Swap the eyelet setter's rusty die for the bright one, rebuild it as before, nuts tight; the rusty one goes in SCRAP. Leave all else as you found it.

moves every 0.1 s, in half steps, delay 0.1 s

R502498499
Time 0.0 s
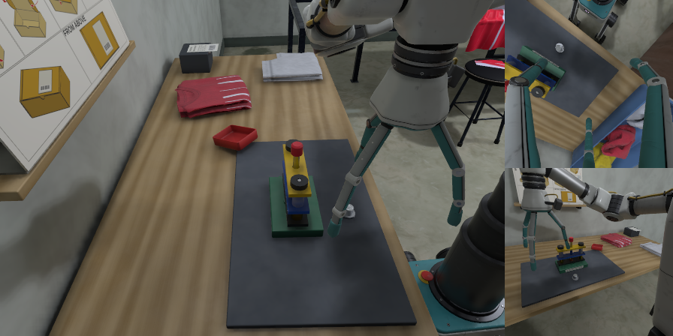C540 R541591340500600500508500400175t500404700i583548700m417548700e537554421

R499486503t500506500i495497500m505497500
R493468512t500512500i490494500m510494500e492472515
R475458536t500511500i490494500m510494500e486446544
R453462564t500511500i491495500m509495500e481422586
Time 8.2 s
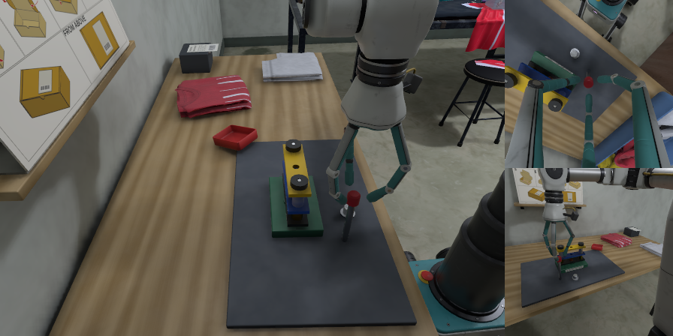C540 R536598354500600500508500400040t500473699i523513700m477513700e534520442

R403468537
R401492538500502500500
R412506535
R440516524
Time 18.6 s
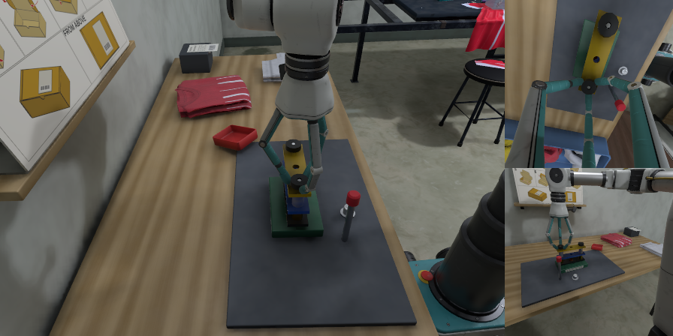C540 R514601363500600500599500486025t500481698i516510698m483510698e535524449

R503498496500338500500
R503496496500338500500i487492495m515492495
R505496497500336500500
R505496497500336500500e500502500
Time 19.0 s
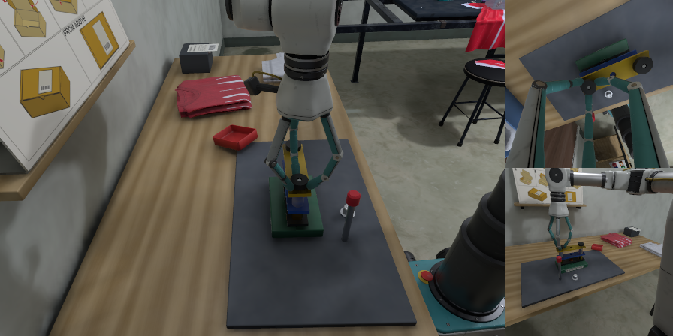C540 R514601363500600500565500576025t500481698i516509698m483510698e535526449

R504496498500336500500
R504496498500336500500
R504496498498336501500
R504496498498336501500
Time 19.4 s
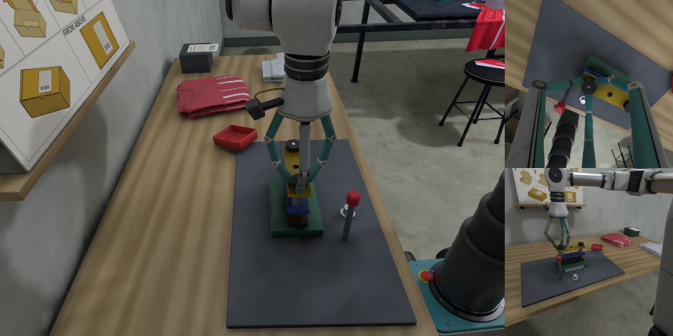C540 R514601362500600500492500600025t500481698i516509699m483510698e535526449

R504496498500338500500
R504498498500338500500
R504498498500338500500
R503496501500336500500t500508498i489494496m512494496
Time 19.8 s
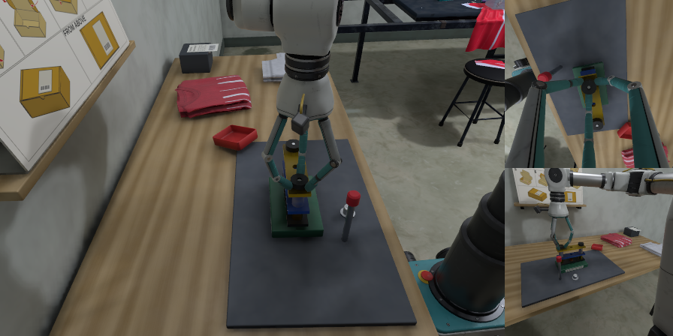C540 R514601362500600500418500557025t500481698i516509698m483510698e535527449

R503496501500336500500t500506498i491496497m510495497
R502496499500336500500e500498500
R502496499500338500500
R502496499500338500500t500507499i491495497
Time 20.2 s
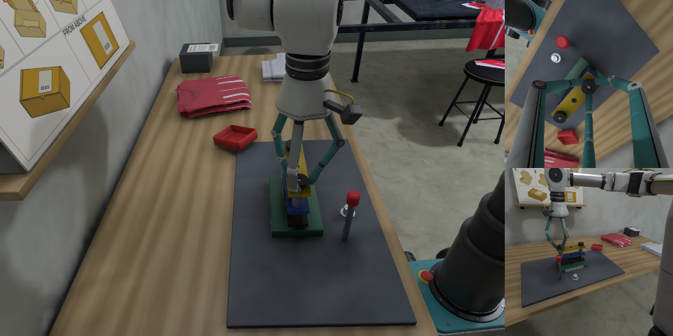C540 R514601362500600500404500472026t500481698i516510699m483510698e535528449

R502496499500390500500t500504500i495498499m505498499
R502496499500484500500t500501500i500501500m500501500
R502498499500574500500t500499499i501501500m499501500
R502498499500630500500t500498499
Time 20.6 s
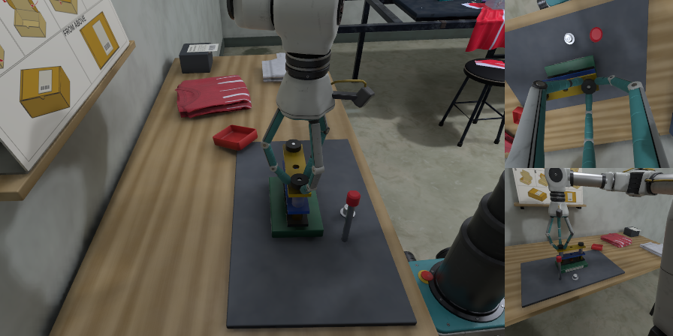C540 R514601362500600500428500431028t500480699i518510699m482511699e535527449

R501498497500654500500t500498500i501501500m498500500
R502498499500660500500t500497500i501501500m497501500
R504498498500662500500i502501500e500494500
R504498498500662500500i502501500
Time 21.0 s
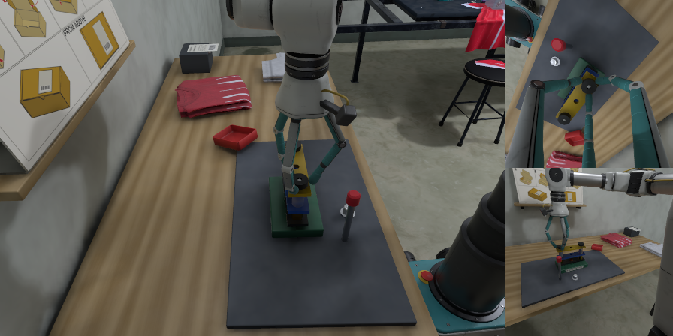C540 R514601363500600500400500504033t500477698i519511699m479512699e535528449

R504498498502664499500t500498501i502501500
R501498497500664500500i502501500m499500500
R501498497500664500500
R501498497501662502500t500499500
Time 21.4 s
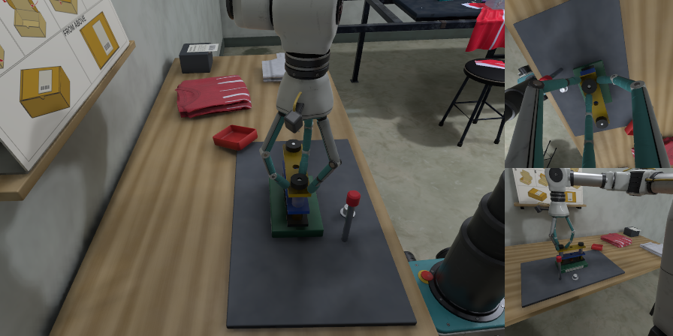C540 R514601362501600500441501581038t500475699i522513699m478512699e535527449

R502498499500662500500
R504498498500662500500i501500500m499501500e500492500
R504498498500664500500
R502498499502664499500
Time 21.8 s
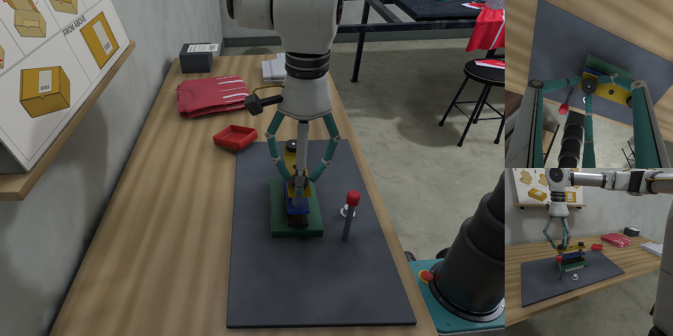C540 R514601362500600499525501597039t500474699i522513699m477513699e535526449

R502496499502664499500
R501498497500662500500
R504498498500662500500
R504498498500662500500
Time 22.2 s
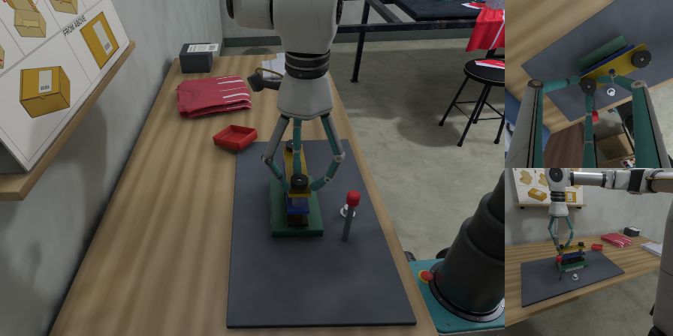C540 R514601362500600500591500541040t500474699i523513699m477513699e535525449

R504498498500664500500e501490502
R501498497500664500500
R501498497502664499500
R501498497500662500500
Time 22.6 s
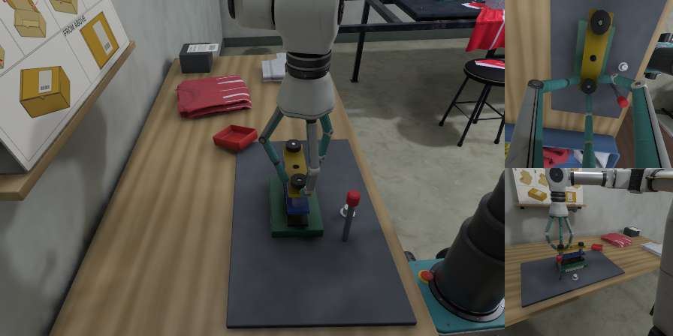C540 R514601362500600500589500455040t500474699i523513699m477513699e535524449

R502498499500662500500t500505500i496498500m504498500
R504498498500662500500t500511500i491495500m509495500
R504498498500636500500t500501500i499500500m501500500
R504498498500590500500t500504498i494497498m506497498
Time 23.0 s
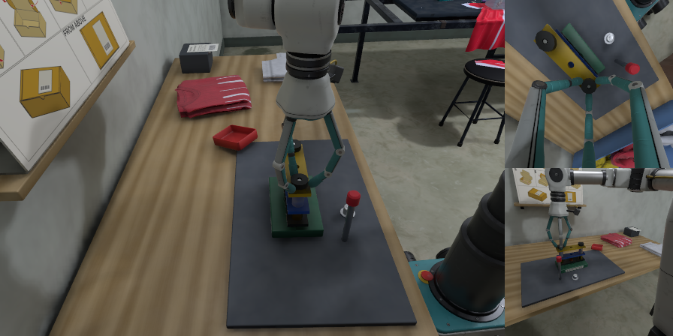C540 R514601363500600500522500402028t500480700i518510699m482511699e535522449

Rt500509497i489494496m511493496
Rt500510497i488493496m512493496
Rt500507498i491496497m508494497
Rm508494498
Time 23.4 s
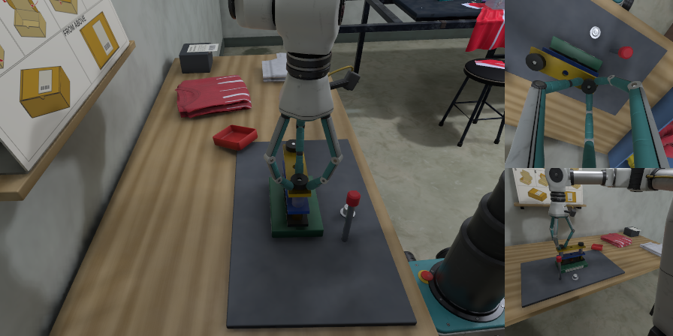C540 R514601363500600500493500400026t500480698i517509698m483511698e535522449

R501496497500492500500
R501496497500450500500
R501498497500402500500
R501498497500364500500
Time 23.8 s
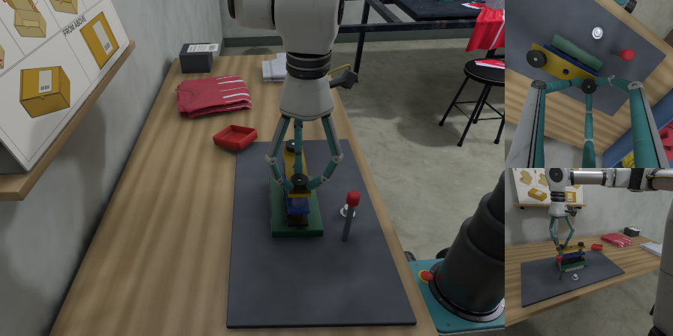C540 R514601363500600500506500400026t500480699i516510698m483509699e535522449

R502498499500348500500
R502496499500340500500e500502500
R503496496501338502500i493494497m509496497
R503496496501336502500
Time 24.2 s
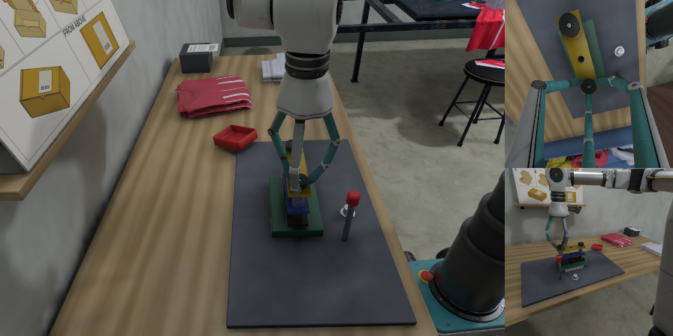C540 R514601363500600500577499436026t500480698i516511698m482509699e535524449

R503498496501336502500
R504498498500336500500
R504496498500338500500
R504496498500338500500
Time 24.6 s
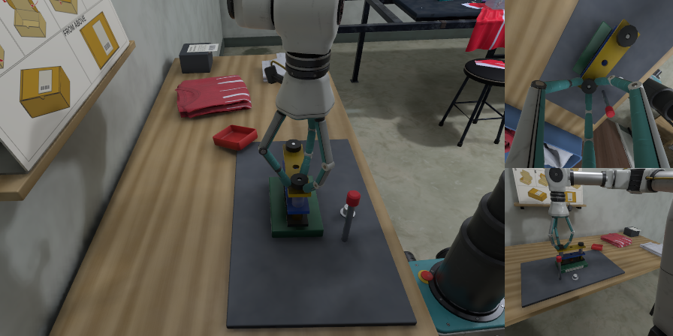C540 R514601362500600500598500520026t500480698i517510698m483509699e535524449

R504498498500338500500m509497497
R504498498500336500500
R504496498500336500500
R504496498500336500500t500508498i491493497m509496497
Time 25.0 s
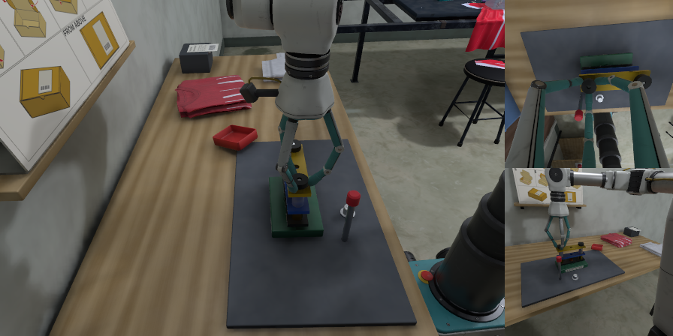C540 R514601362500600500547500588026t500480698i517510698m484510698e535526449

R502496499500336500500t500509498i489493497m511495497e500498500
R502496499500336500500t500507499i492494498m508496498
R502496499500336500500
R502498499498338501500t500507498
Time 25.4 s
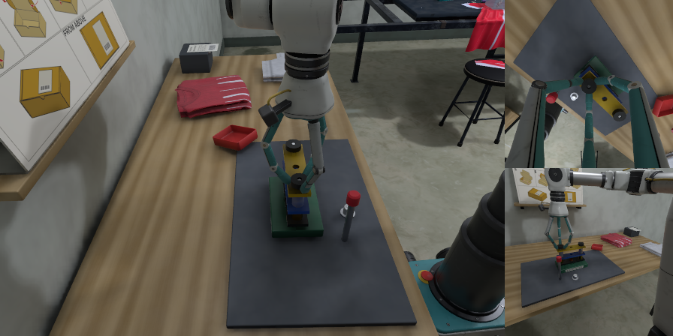C540 R514600362501600500460500592026t500480699i517510699m484510699e535526449

R502498499498338501500
R502498499500338500500
R502498499500336500500
R504498498500336500500
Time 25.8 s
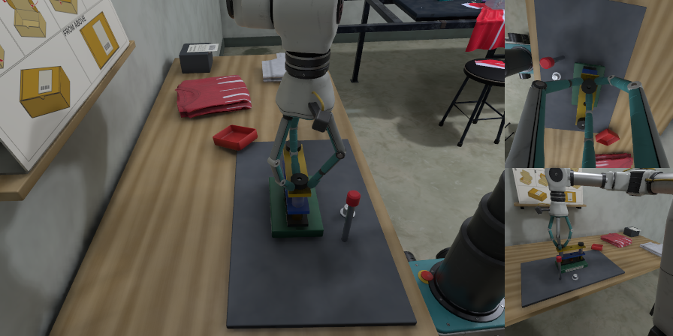C540 R514600362500600500401500516026t500480699i517509699m483510699e535527449

R504498498500336500500
R504498498500336500500
R501498497500354500500t500505499i494496498m507497498
R501498497500436500500t500502499i498498499m502499499
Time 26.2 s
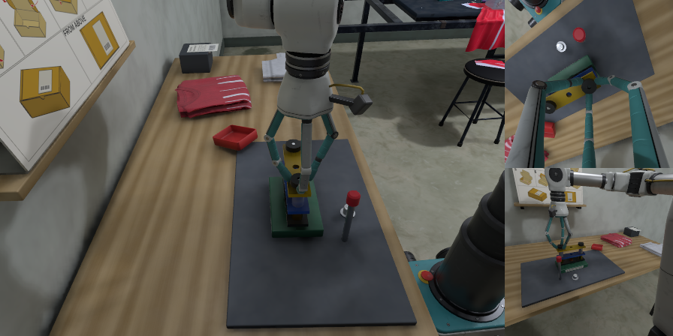C540 R514600363500600500419500442026t500480699i517510699m483510699e535528449

R501498497500532500500t500499500i501500500m499500500e500494500
R502498499500608500500t500499500m499501500
R504498498500644500500t500498500i502501500m498501500
R504498498500658500500t500497500i502502500m498501500
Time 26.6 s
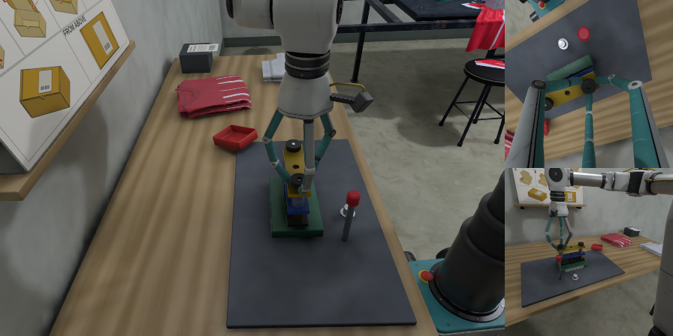C540 R514600362500600500412500452030t500479699i519510699m482511699e535527449

R502498499500662500500i502502500m498501500
R502496499500664500500t500498500i502502500m498501500
R502496499502664499500m498501500
R502498499502662499500t500499500i501501500m498501500
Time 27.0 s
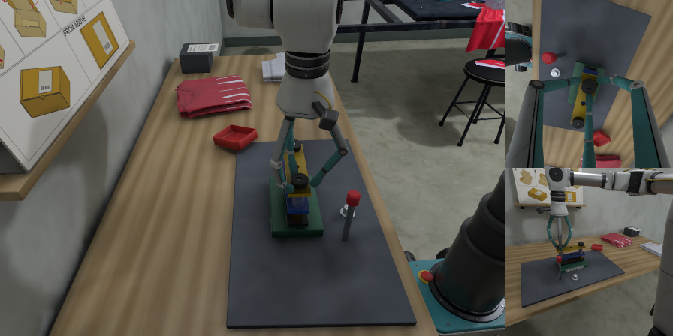C540 R514600363500600500407500537036t500475699i521512699m479513699e535527449

R503498496500662500500i501501500
R503498496501662502500t500499500e501492502
R504498498501664502500
R502498499500664500500
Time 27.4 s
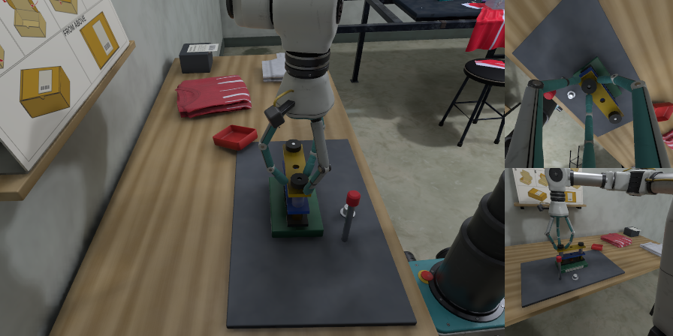C540 R514600362500600500470500595039t500474699i522513699m478513699e535526449

R502498499500664500500
R502498499500662500500
R502498499500662500500
R503498496500662500500
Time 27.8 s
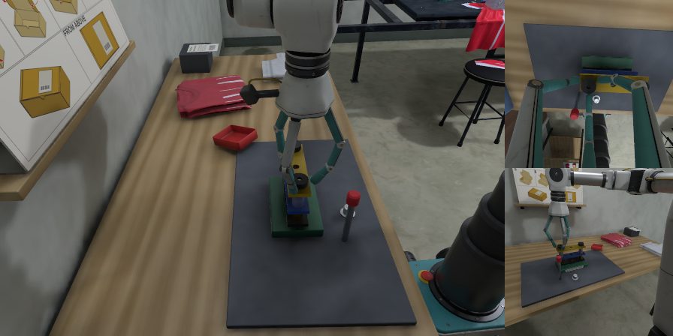C540 R514600363500600500556500583039t500474699i522513699m478513699e535525449

R503498496500664500500e501490502
R503498496502664499500
R504498498502664499500
R502498499500662500500
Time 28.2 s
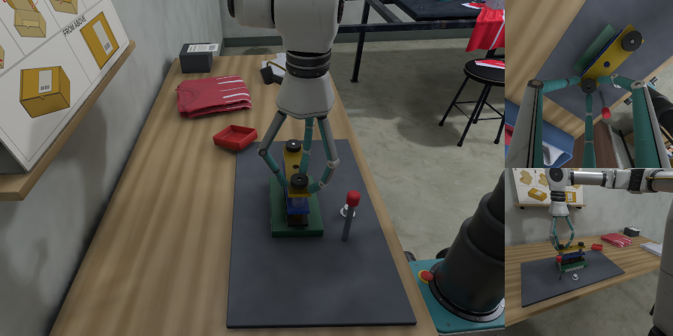C540 R514600362500600500600500509039t500474699i522513699m478513699e535524449

R502498499500662500500
R502498499500662500500
R501498497500664500500t500502500i498499500m501499500
R501498497500664500500t500507500i493496500m506496500
